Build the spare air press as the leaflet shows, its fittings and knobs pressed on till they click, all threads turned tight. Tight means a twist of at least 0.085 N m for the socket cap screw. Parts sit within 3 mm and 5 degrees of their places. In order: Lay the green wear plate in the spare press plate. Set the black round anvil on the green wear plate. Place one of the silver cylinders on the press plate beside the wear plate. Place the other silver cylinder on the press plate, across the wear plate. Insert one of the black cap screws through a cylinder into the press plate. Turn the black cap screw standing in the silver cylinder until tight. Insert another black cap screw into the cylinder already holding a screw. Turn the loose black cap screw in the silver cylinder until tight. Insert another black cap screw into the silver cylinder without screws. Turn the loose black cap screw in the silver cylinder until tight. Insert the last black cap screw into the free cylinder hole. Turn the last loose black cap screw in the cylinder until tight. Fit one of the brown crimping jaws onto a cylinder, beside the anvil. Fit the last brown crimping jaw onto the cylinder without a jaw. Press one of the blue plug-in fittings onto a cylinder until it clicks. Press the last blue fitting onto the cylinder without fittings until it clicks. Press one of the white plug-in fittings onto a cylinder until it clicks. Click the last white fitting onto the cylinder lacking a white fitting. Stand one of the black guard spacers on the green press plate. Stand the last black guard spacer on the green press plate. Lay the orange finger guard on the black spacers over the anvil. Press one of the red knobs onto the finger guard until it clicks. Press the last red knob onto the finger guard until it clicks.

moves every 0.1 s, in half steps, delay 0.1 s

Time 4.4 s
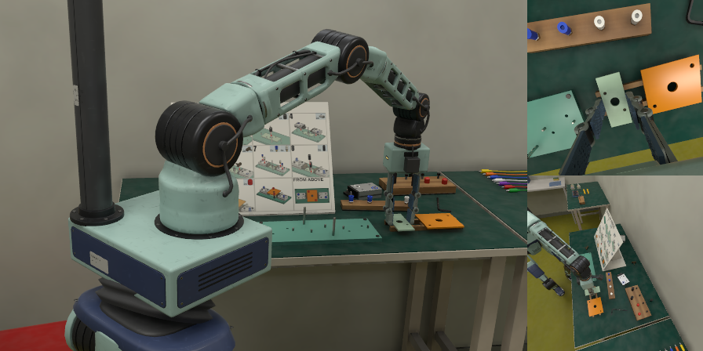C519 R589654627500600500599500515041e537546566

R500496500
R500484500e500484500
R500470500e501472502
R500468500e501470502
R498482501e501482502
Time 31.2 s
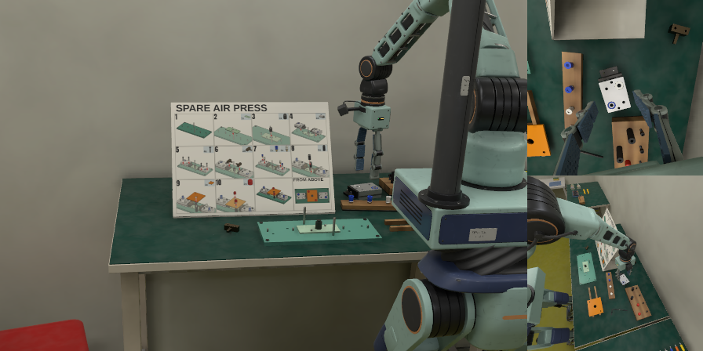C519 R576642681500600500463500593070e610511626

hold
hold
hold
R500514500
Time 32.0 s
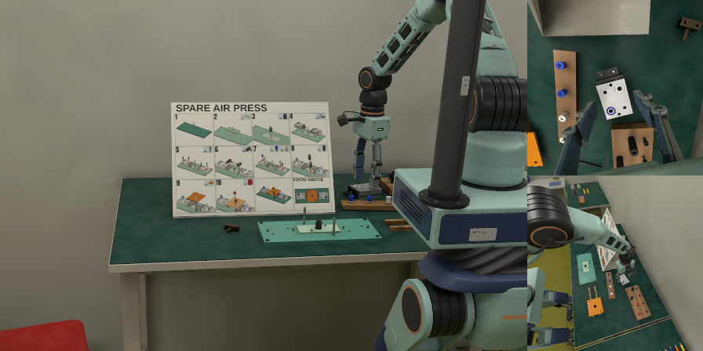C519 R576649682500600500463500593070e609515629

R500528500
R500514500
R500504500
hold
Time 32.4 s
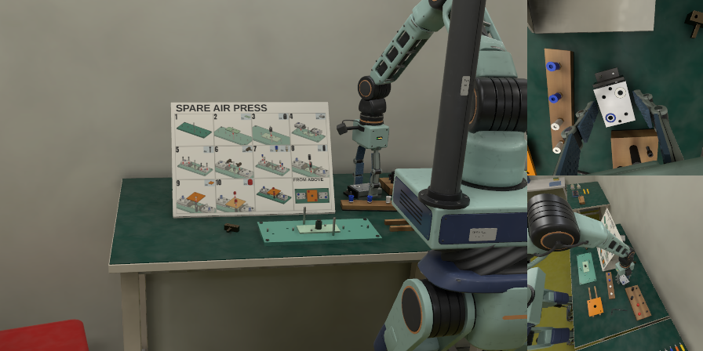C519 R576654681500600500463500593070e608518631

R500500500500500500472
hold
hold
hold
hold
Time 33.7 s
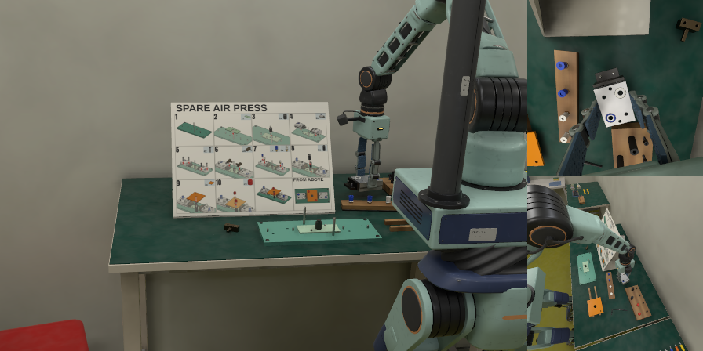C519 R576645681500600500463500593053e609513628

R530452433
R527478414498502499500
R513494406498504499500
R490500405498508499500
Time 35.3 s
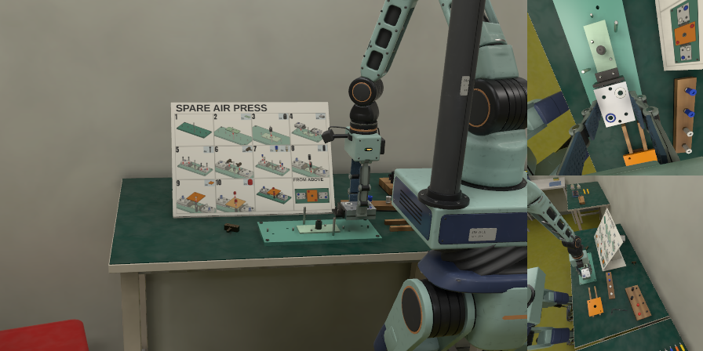C519 R562644617501600500485500599053e588491600

hold
R500498500
hold
R500500500
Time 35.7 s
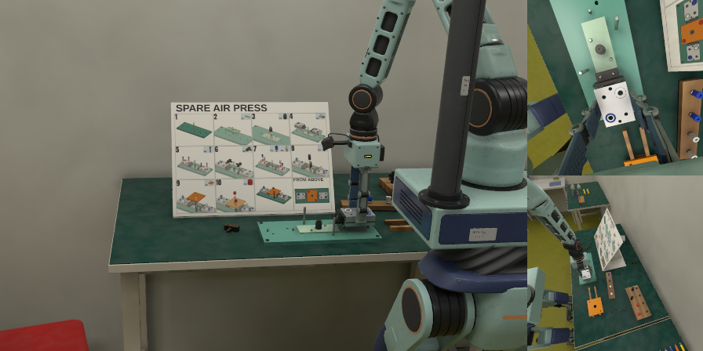C519 R562647617501600500485500599053e585493601

R498502499
R496504498
R496506498
R498508499
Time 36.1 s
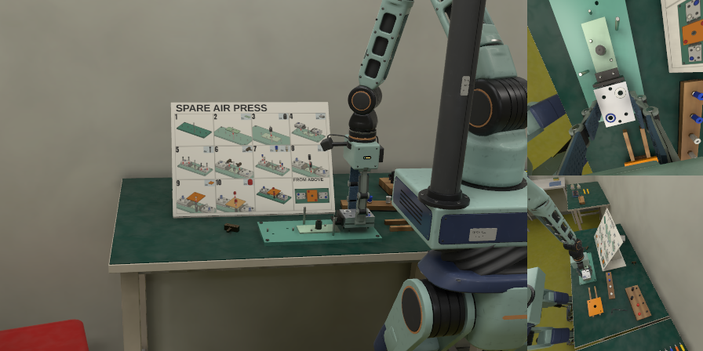C519 R561648617501600500485500599053e585494602

R500508500499500502500
R500508500
R501508498
R500508500
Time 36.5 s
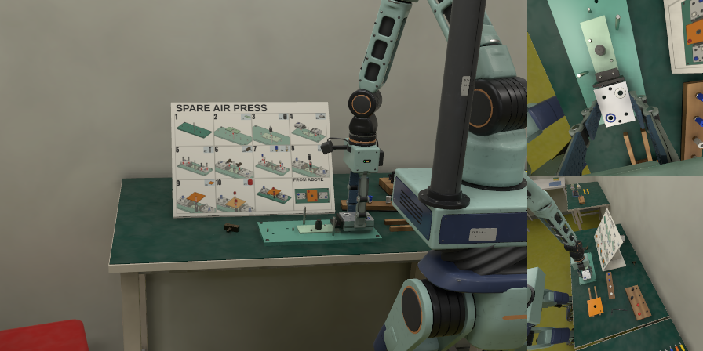C519 R561650617500600500485500599053e583495603

R500508500
R500508500
R500498500
hold
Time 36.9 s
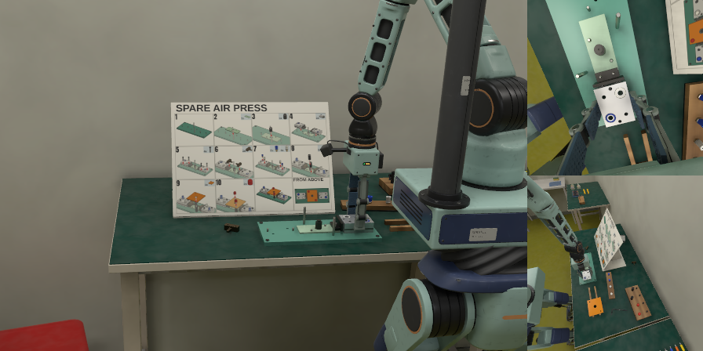C519 R561651617500600500485500599053e582496604

hold
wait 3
R500498500500500500510
R500500500
hold
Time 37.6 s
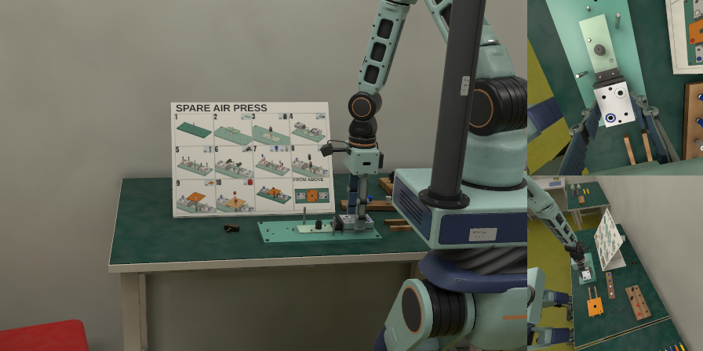C519 R561651617500600500485500599055e582496604

hold
hold
R500486500
R502464501
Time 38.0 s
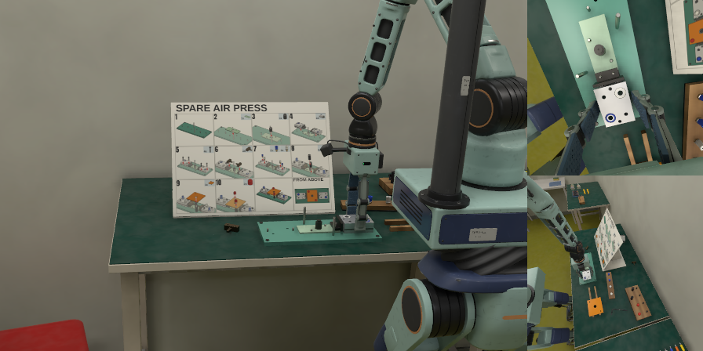C519 R561651617500600500485500599063e582496604

R504440512
R507424531500498500507
R512432559500496500500
R516454587500494500500
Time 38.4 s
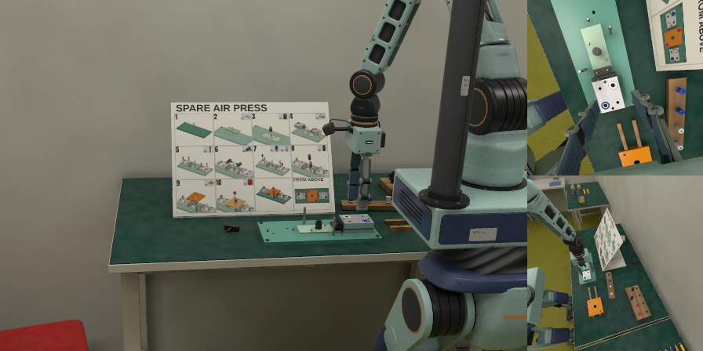C519 R562637622500600500484500599066e593489599

R518470601498492499500
R519474605498492499500
R519474605500494500500
R520474608502494501500
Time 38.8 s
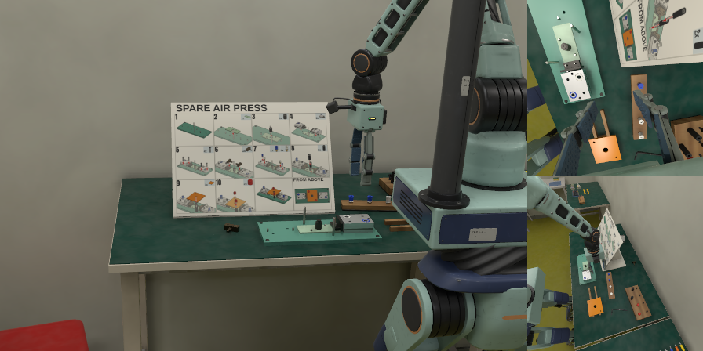C519 R566629647500600499478501598070e604491606

R519474604503492499500
R518474603503492499500
R518474603502492501500
R519474604502492501500
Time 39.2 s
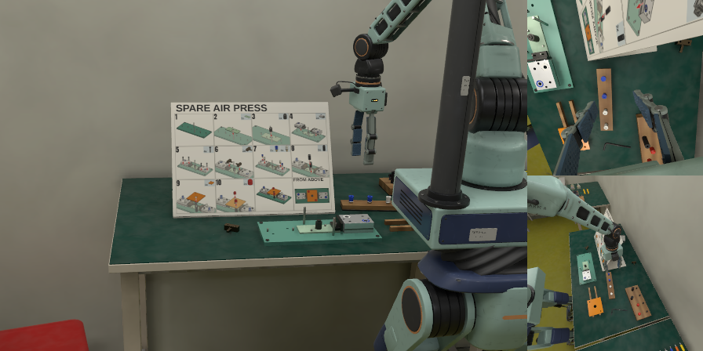C519 R570624667500600499473501596070e608496612

R517472605502494501500
R515474604501494498500
R501474600503492499500
R478476595502492501500
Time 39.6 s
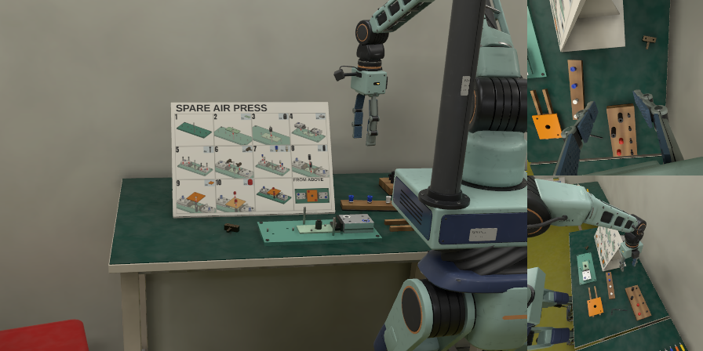C519 R573618691500600499467501595070e610505621

R445480574
R412488545503498499500
R393494516
R389498501
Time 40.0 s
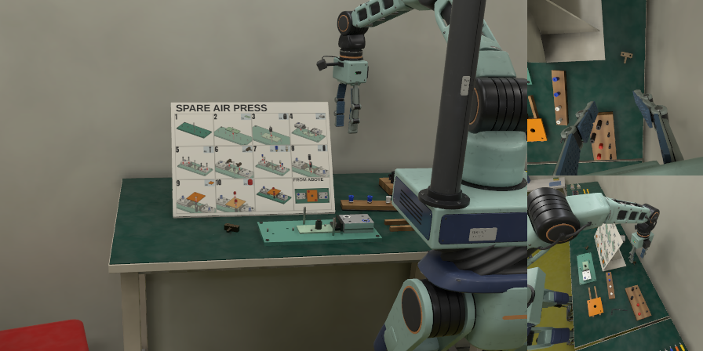C519 R559615704500600499464501593070e602518630

R393500496502500501500
R391500496
R413508496
R447524497
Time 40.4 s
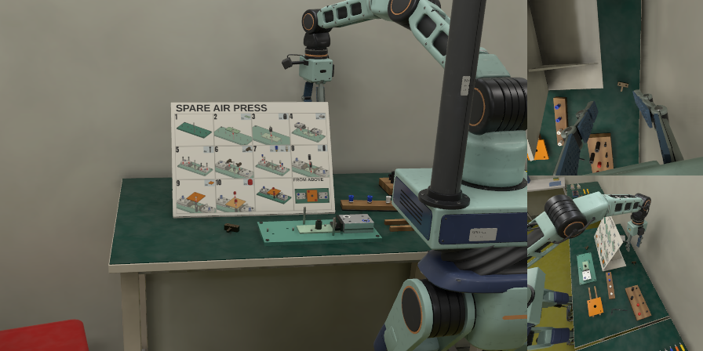C519 R535615703500600500464501593070e586527632

R480524500
hold
hold
hold
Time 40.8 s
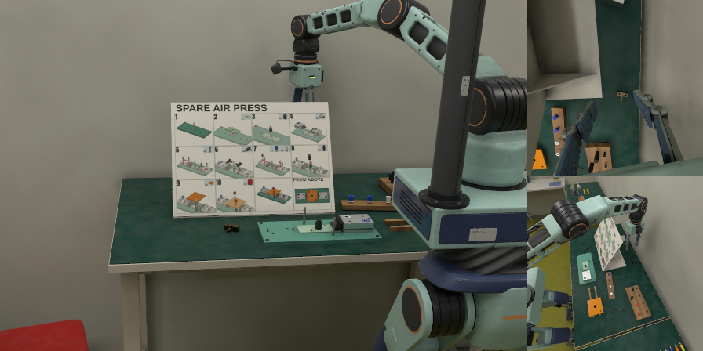C519 R531618703500600500464500593070e581533632

R500500500
hold
B500503500
B500507500
B500511500
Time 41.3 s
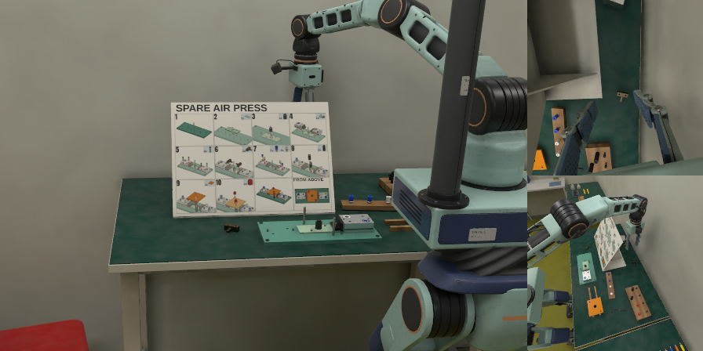C519 R530618703500600500464500593070e581532632

B500515500
B500520500
B500524501
B500527501
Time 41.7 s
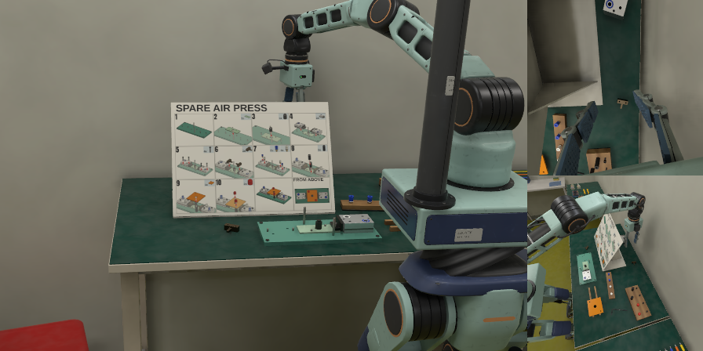C519 R523618702500600500464500593070e574532631

B501530501
B501532500
B500534500
B500536500
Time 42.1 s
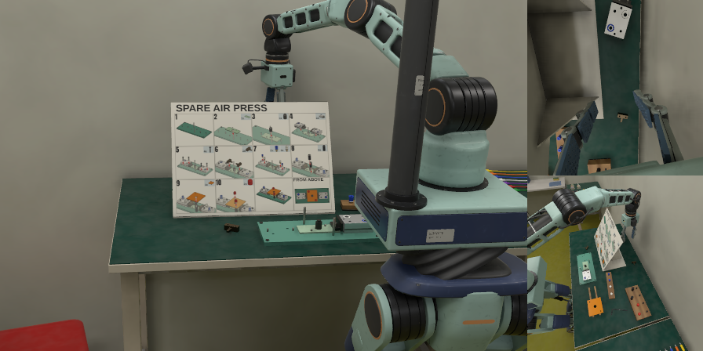C519 R509618700500600500464500593070e561532630

B500537501
B500537501
B500537501
B501537500
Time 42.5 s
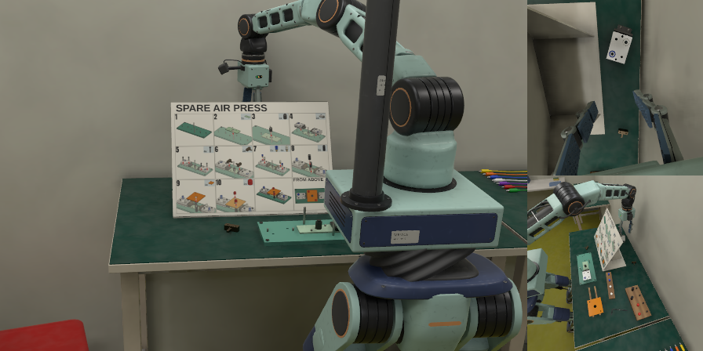C519 R493618697500600500464500593070e545532627

B501536500
B500533501
B500530501
B500528500
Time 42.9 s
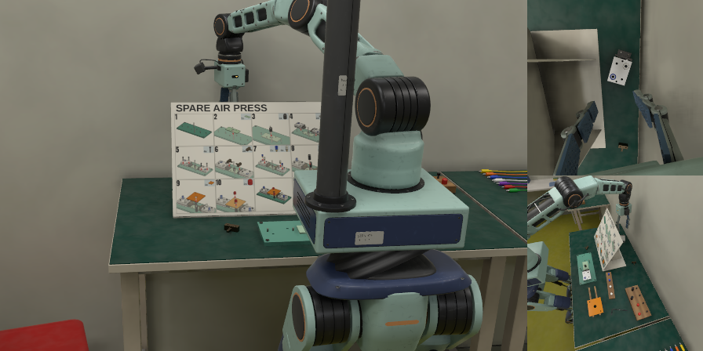C519 R477618695500600500464500593070e529532625

B500526500
B500522501
B500518501
B500513500
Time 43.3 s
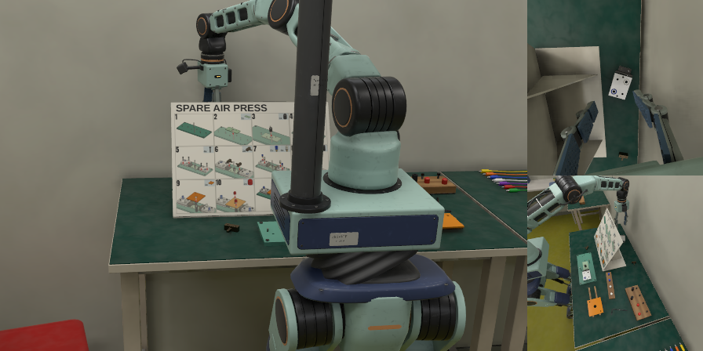C519 R466618693500600500463500593070e518532623

B500509500
hold
hold
hold
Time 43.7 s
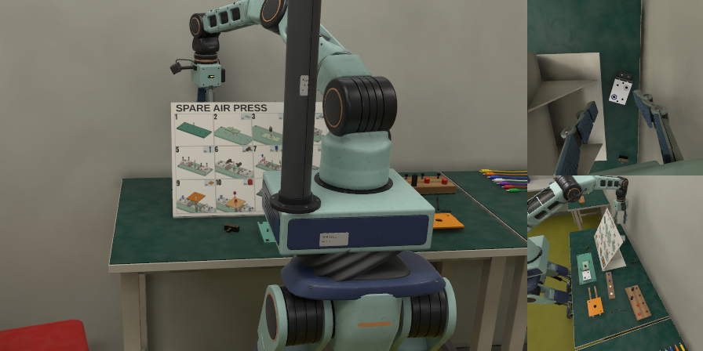C519 R463618693500600500463500593070e514532623

hold
hold
R505514504500512500500
R509530508500528500500
